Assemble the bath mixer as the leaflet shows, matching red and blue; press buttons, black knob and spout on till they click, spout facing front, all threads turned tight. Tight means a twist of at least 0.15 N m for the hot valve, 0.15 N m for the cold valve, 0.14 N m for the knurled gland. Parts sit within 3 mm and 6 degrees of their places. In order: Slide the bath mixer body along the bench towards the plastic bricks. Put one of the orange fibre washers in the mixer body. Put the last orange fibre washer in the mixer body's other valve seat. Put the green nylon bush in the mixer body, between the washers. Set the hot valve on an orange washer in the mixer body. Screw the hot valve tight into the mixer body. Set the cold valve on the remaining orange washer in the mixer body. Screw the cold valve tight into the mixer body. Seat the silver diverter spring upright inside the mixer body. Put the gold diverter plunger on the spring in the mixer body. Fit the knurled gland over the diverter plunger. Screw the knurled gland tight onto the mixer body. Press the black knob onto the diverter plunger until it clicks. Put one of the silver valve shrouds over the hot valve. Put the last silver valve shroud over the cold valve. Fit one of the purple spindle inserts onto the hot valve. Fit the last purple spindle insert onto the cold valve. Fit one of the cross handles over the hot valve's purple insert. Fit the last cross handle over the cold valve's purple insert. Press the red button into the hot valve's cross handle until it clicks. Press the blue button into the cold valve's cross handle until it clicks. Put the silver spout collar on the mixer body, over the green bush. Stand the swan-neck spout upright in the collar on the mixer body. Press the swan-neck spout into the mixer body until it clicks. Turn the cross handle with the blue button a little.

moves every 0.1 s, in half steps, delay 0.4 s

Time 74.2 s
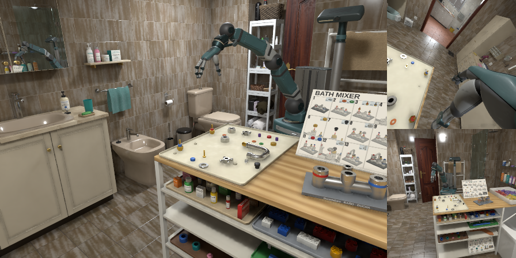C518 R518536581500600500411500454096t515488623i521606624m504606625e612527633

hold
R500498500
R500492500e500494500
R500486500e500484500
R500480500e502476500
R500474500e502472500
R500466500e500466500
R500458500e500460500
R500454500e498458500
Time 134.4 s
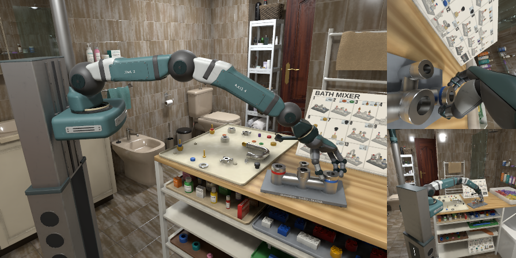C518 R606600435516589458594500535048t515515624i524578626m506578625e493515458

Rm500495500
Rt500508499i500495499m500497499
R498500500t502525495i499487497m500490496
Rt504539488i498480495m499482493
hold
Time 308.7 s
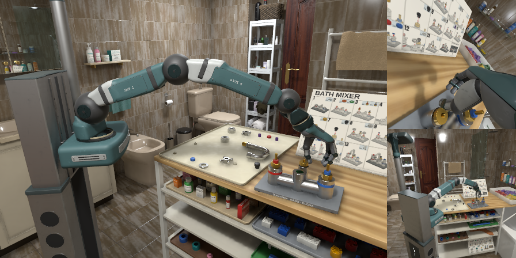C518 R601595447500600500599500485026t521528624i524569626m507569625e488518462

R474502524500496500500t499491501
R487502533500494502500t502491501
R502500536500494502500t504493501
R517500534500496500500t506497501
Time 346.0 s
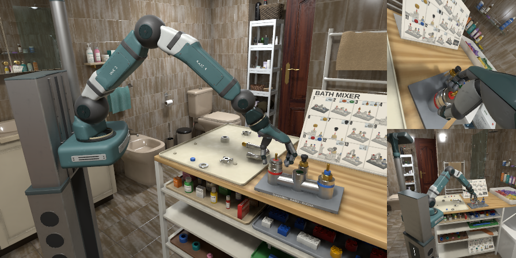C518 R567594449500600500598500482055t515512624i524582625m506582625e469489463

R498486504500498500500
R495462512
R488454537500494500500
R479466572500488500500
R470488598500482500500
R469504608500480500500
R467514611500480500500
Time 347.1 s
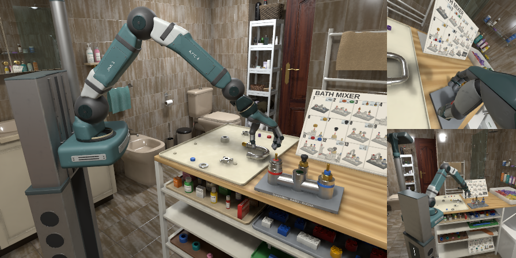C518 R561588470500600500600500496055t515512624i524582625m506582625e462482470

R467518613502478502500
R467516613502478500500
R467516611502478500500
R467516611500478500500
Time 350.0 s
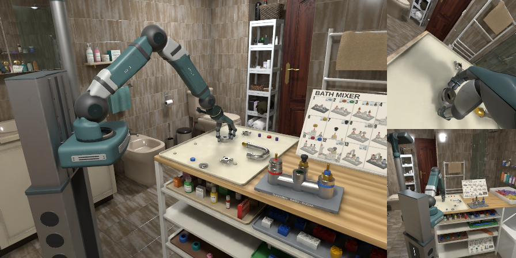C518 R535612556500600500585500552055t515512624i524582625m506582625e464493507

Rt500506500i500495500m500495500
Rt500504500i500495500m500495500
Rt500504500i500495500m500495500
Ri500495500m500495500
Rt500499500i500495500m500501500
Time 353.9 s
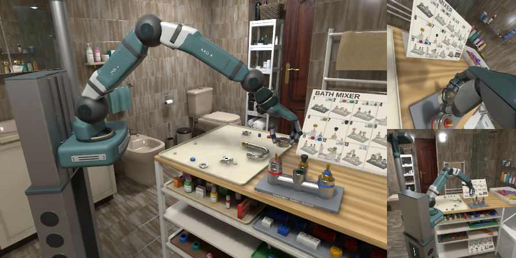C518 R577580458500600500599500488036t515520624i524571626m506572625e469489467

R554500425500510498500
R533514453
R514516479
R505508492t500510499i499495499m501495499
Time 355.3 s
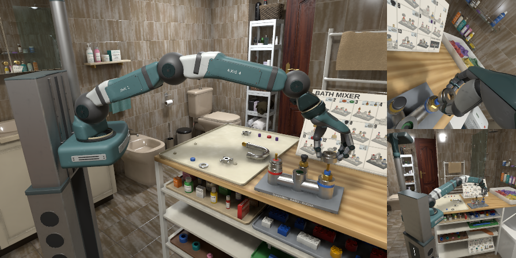C518 R599579428500600500597500475037t515520625i524571626m507573626e485516454

R502522502
R500522500
R500524500
R500528500
R500532500
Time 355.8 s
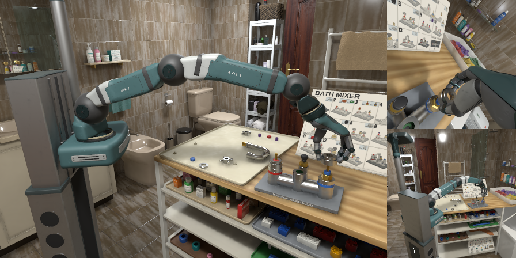C518 R600582428500600500597500475037t515520625i524571626m507573626e486517454

R500530500
R500526500
R498524500
R498520500
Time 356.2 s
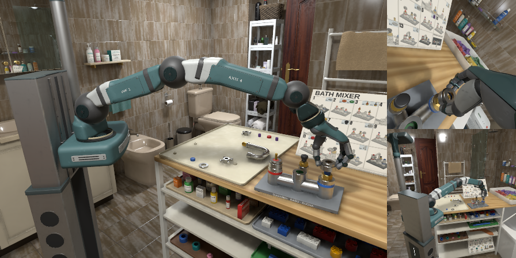C518 R600587428500600500597500475037t515520625i524571626m507573626e486519454

R500514500
R500508500
hold
hold
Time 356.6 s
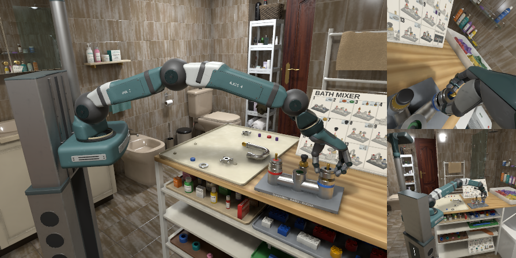C518 R599593428500600500597500475037t515520625i524571626m507573626e487521453

Rt501505499i500498499m500497499
Rt499500500i500500501m500499500
Rt500498500i500502500m500502500
Rt500496500i500504500m500504500
Rt500493500i500509500m500508500
Rt500494500i500508500
Rt500497500i500505500m500503500
hold
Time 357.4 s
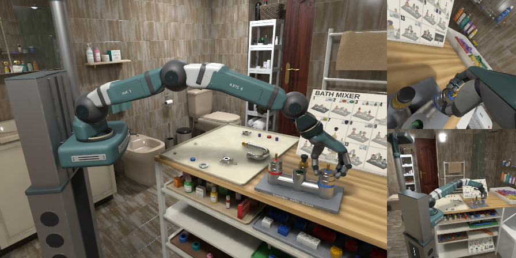C518 R599594428500600500597500475039t515518625i524572626m507574626e487521453

Rt501501500
Ri500499500
hold
hold
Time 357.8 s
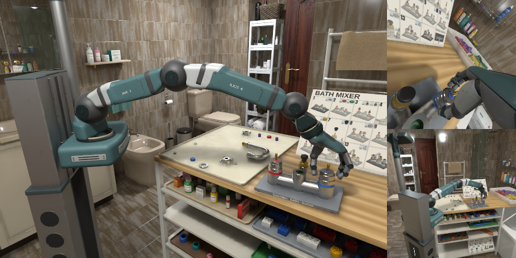C518 R599594428500600500597500475052t515513625i524580626m507580626e487522453

R500484502
R499458506
R497440528500496500500
R492436562500492500500
R487448591500486500500
R485466607500484500500
R485484613500484500500
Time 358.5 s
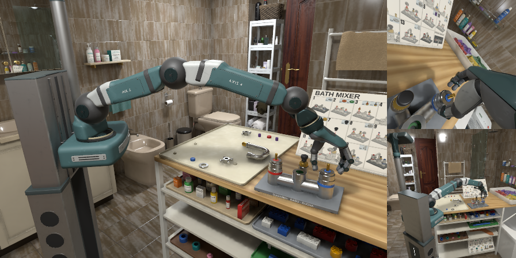C518 R599589429500600500597500475051t515513625i524580626m507580626e487520454

R485494615500484502500
R484498617500482502500
R486500617500482500500
R486502619500484500500
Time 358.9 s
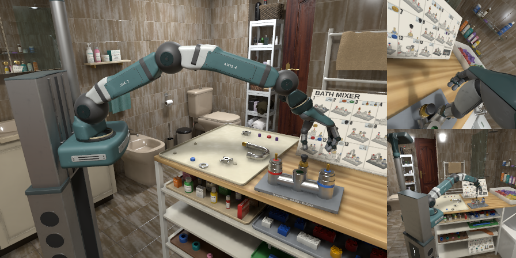C518 R597580447501600500599499484051t515513625i524580626m507580626e483508461

R484506617502484500500
R484510617500482500500
R484512617500482500500
R484516617500482502500
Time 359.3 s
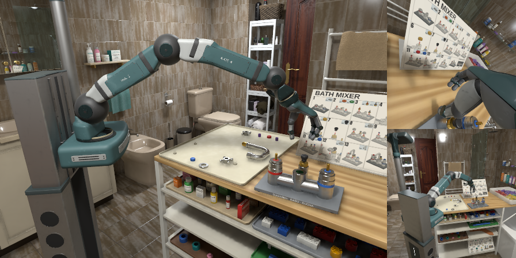C518 R594579471500600499600500497051t515513625i524580626m507580626e480502470

R484518617500482500500
R485522615500482500500
R485526615500484500500
R485530613502484500500
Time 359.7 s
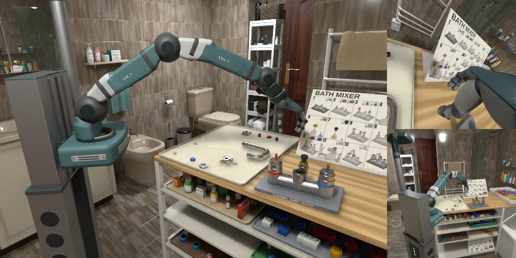C518 R591581495500600500600500510051t515513625i524580626m507580626e479501479

R485534613500484500500
R485536613500484500500
R485536613500484500500
R485536611500484500500
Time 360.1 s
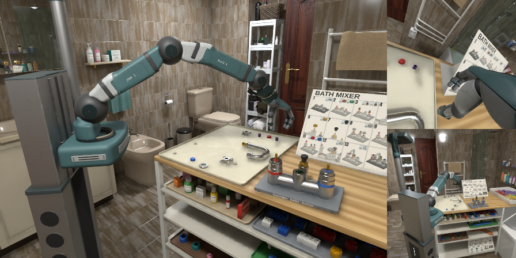C518 R588586518500600500597500523051t515513625i524580626m507580626e480504489

R485536611500484498500
R483536609500484498500
R483536607500486500500
R487536587502488500500
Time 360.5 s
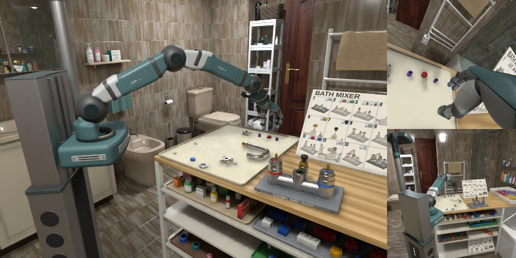C518 R586594541499600500594501534051t515513625i524580626m507580626e481511498

R493534556
R495524526
R497512508500498498500
hold
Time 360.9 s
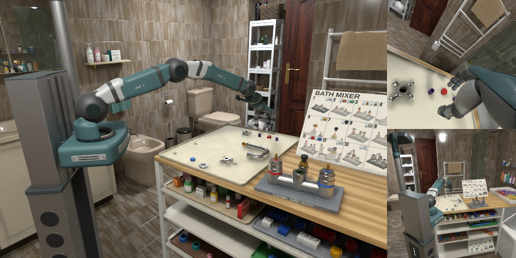C518 R583601563499600499590501544051t515513625i524580626m507580626e482522509

R500500500500500500500
hold
hold
hold
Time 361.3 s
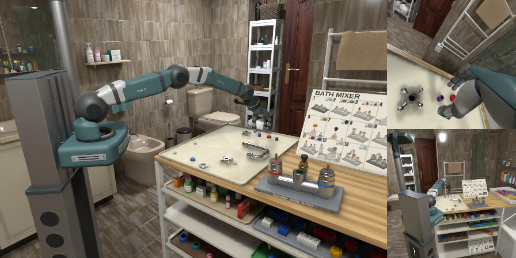C518 R582606568500600500588500547051t515513625i524580626m507580626e483529512

Rt500512500i500488500m500487500
hold
Rt500511499i500492499m500492499
Rt500504499i500496499m499496499
Ri500497499
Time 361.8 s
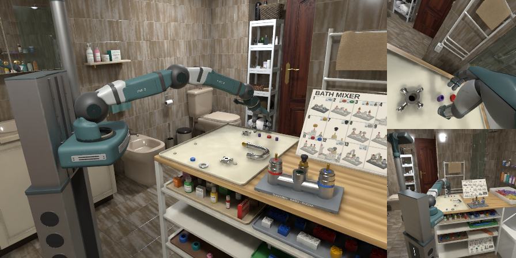C518 R582606568500600500589500546051t515514625i524579626m507580626e483529512

Rt500504499i499496499m500496499
Rt500499500i499500500m500499500
Rt500504499i500499500m500498499
Rt500499500i500501500m500500501
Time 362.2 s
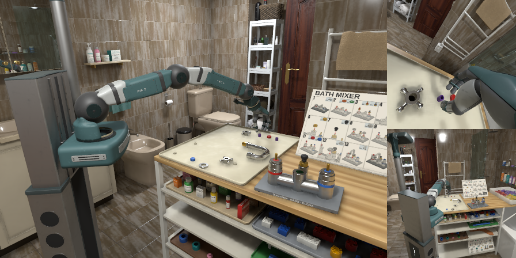C518 R582606568500600500589500546027t515526624i524568625m506568625e483529512

Rt500505500i500498500m500498500
Rt501509498i500496499m500496499
Rt500500501i500501501m500500499
Rt499496501m500503501
hold
R500508502m500502501
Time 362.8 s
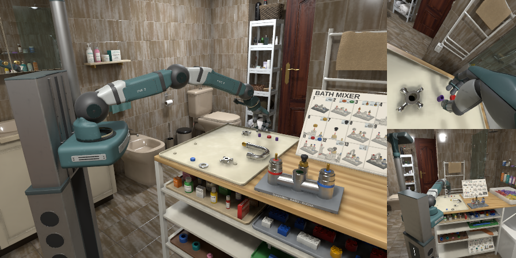C518 R582606568500600500589500546021t516529624i523565625m506565625e483529512

R497522506
R497530508
R498532504
R498522500
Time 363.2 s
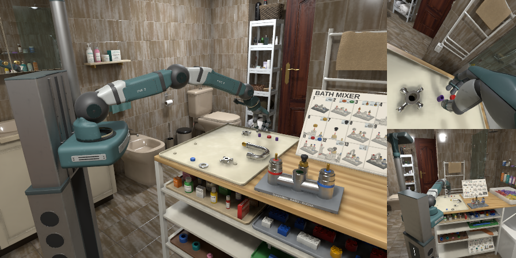C518 R582606568500600500589500546024t515528624i523567626m506567625e483529512

R500510500
hold
hold
hold
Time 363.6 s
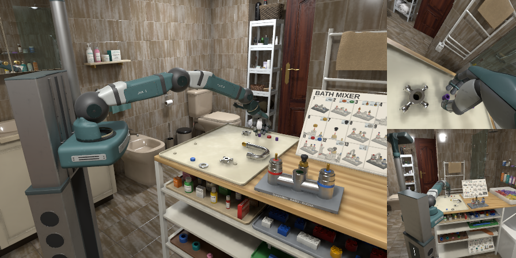C518 R582612569500600500589500546024t515527624i523567626m506567625e483533513

Rt500505500i500494500m500495500
hold
Rt500505500i500494500m500495500
Rt500504500i500494500m500495500
Rt500504500i500494500m500495500
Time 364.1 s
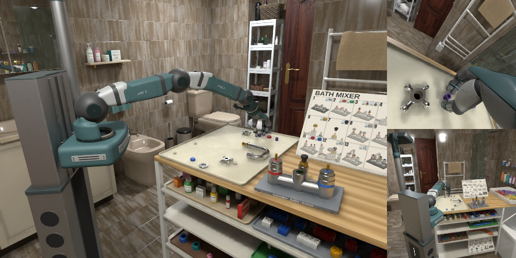C518 R582612569500600500589500546024t515527624i523567626m506567625e483533513

Rt500504500i500494500m500495500
Rt500504500i500493500m500494500
Rt500502499i500497499m500498499
Rt501508497i499496497m500497497
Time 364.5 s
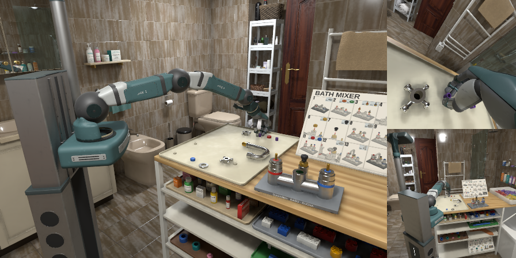C518 R582612569500600500589500546011t515533624i524559626m506560626e483533513

Rt501514495i498494496m500495496
Rt502515495
Rt501515495i499494497m499494497
Rt501514496m499493498
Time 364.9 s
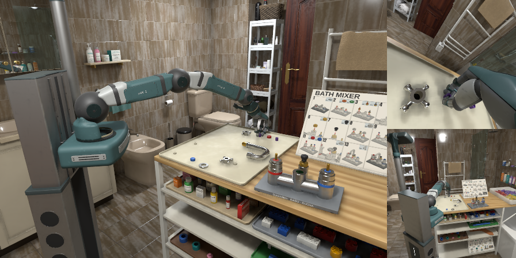C518 R582612569500600500589500546006t515534625i524554627m506557626e483533513

Rt501513496
Ri498493497m500493497
R499488494
R498466482
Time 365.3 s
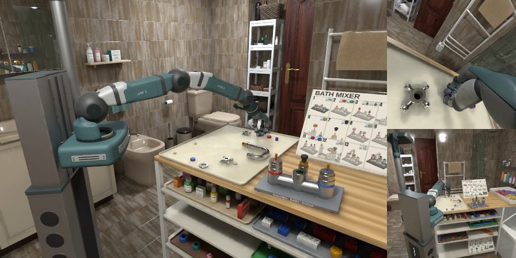C518 R582612569500600500589500546004t515536624i524555625m506557625e483533513

R494452455500504500500
R490456421500510500500
R488466396500514500500
R487470388500514500500
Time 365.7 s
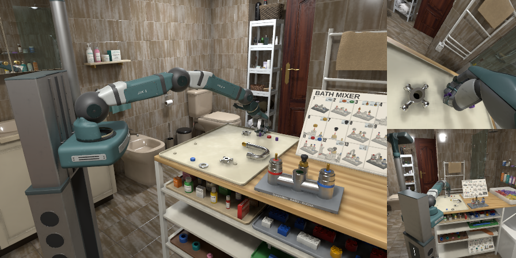C518 R582611568500600500589500546004t515537624i524554625m506557625e483533513

R487470388500516502500
R487472386500516502500
R489472386500516502500
R489472384498516502500
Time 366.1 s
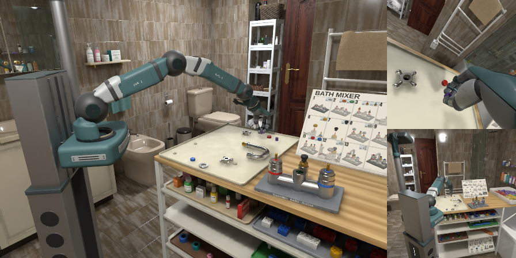C518 R579602552501600500592499540004t515537624i524554625m506557625e481516506

R489472386498516502500
R489472386500516500500
R489472384500518500500
R487470384500518502500
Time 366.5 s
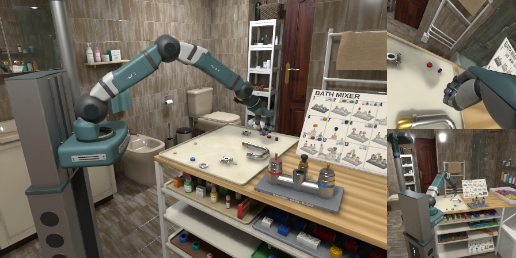C518 R576596529500600501596500529004t515537624i524554625m506557625e477502496

R487470384500518502500
R489472384500518500500
R489472384500520500500
R487472384500520502500
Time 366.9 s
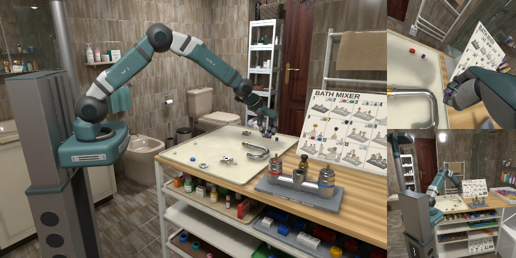C518 R574591506501600500599499517004t515537624i524554625m506557625e472493486

R487472384500520502500
R487472384498518500500
R487474386498518500500
R487474388500520500500
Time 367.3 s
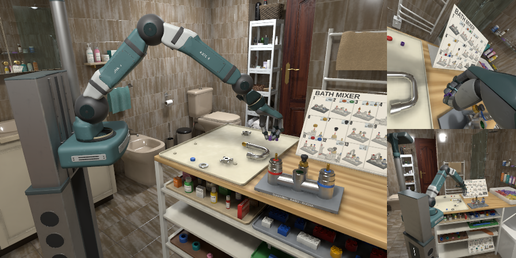C518 R571585483500600501600500503004t515537624i524554625m506557625e467487477

R489486406500516502500
R494504441500510500500
R497516472
R499512488
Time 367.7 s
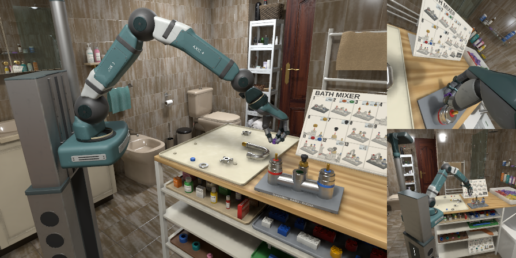C518 R568579460500600500599500489004t515537624i524554625m506557625e463483469

hold
R500500498500500500500
hold
R500500500
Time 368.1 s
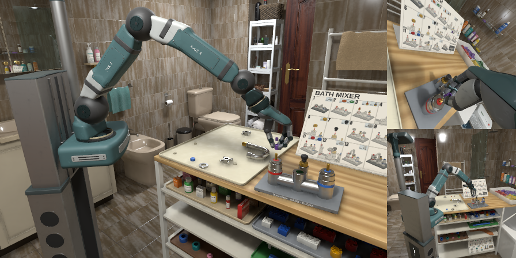C518 R567580450500600500598500482004t515537624i524554625m506557625e462483464

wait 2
R498508500
R498518500t502513496i498493498
R498522500
R500518500
R500510500
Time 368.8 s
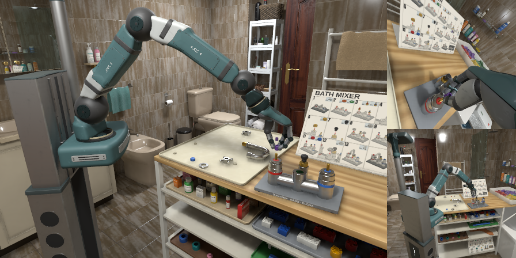C518 R567580449500600500598500482004t515537624i524554625m506557625e462483464

hold
hold
hold
R500510500
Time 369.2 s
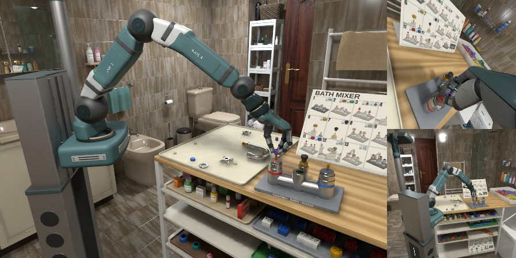C518 R567584449500600500598500482004t516537624i524555626m506557625e464484464

R500522500
R500526500
R500520500
hold
R500502500
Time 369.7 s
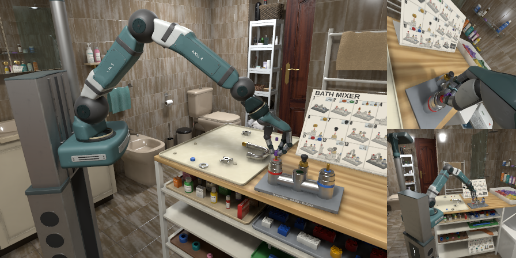C518 R566585449500600500598500482004t516537624i524555626m506557625e464485464

hold
hold
Rt501507498i499496499m500497499
Rt500501500i500499500m500499500
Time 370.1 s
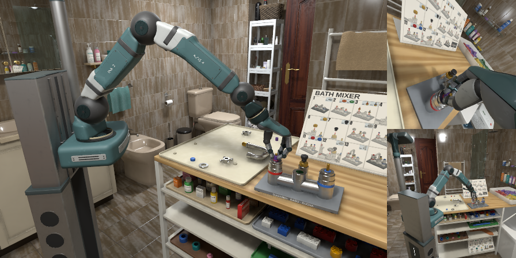C518 R567589449500600500598500482004t516537624i524555626m506557625e466486464

Rt500498500i500502500m500502500
Rt500496500i500504500m500504500
Rt500492500i501513500m500509500
Rt499492500i500511499m500509500
Rt499496500i499506499m500505500
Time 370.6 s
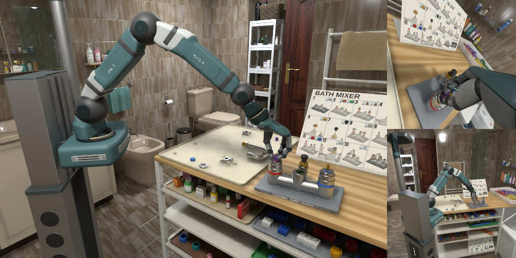C518 R567589449500600500598500482005t516536624i524555626m507557625e466486464

Rm500501500
Rt500501500i499499500m500499500
hold
hold
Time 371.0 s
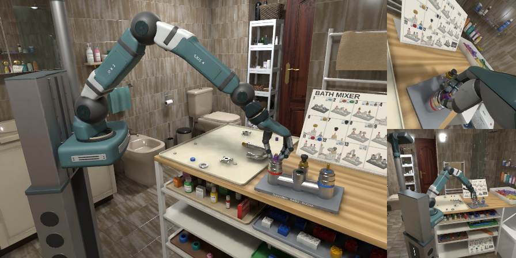C518 R567589449500600500598500482021t516529624i525565626m507565625e466486464

hold
R500492500
R500478500
R500474500
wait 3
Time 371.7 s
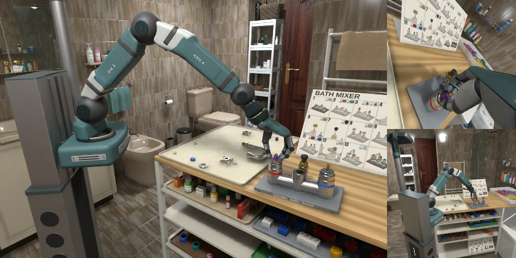C518 R567588449500600500598500482022t515528624i523566625m507566625e466486464

Rt500499500i500502501m500499500
Rt499491502i499511503m499493496
Rt500476502i497526502m499479476
Rt500466499i493533498m499478459
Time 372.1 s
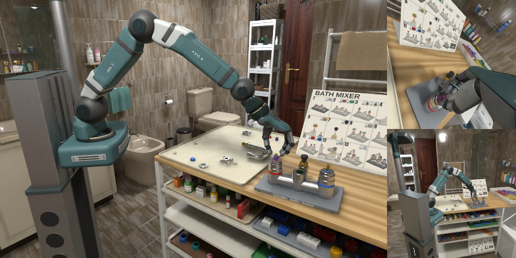C518 R567585449500600500598500482022t515528624i523566625m507566625e464485464

Rt501469497i494528496m501487461
Ri495516496m501499475
Rt500491498m501501488
hold
Rm500500497
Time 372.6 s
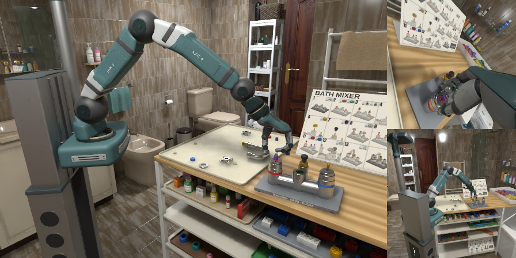C518 R567585449500600500598500482045t515508627i521590628m505545602e464485464

R501490508t500511501i499488502
R506474519502498500500
R514474544504498498500t500514501i500487501
R523494575506496497500t500512500i500489500
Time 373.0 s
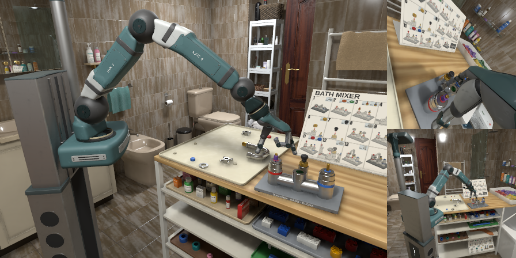C518 R567585449500600500598500482071t515488623i516606624m506543575e464485464

R529516595508496497500t500512500i500489500
R532522604510494497500t500512500i500489500
R532524604510496497500t500511500i500489500
R532522604510496497500t500510500i500489500
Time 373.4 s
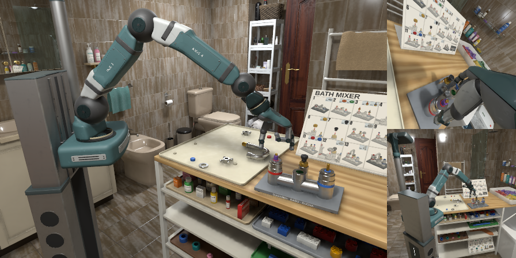C518 R568581454501600501599500483054t515500624i515593626m506544574e464484466

R532524606510496497500t500509500i500488500
R532524606510496497500t500509500i500494500
R532524606510496499500t500504500i500496500
R532524604510496499500t500503499i500493499
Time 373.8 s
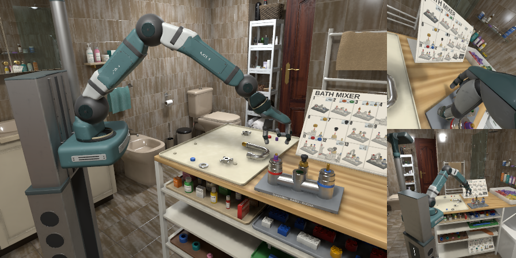C518 R575585474502600508599499486032t515514625i515579626m506544574e469488472

R532524604510498497500t500503500i500497500
R532524604512498497500t500504499i500495499
R532524604512498499500t500502500i500501500
R532524604512498499500
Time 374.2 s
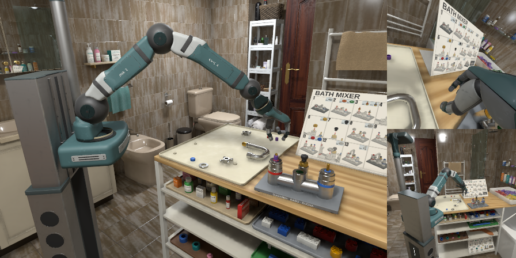C518 R581590495503599515599499489018t515524625i515570626m506544574e475495480

R532524604512500499500
R530524603512500499500
R530524601510500499500
R531524597510500499500
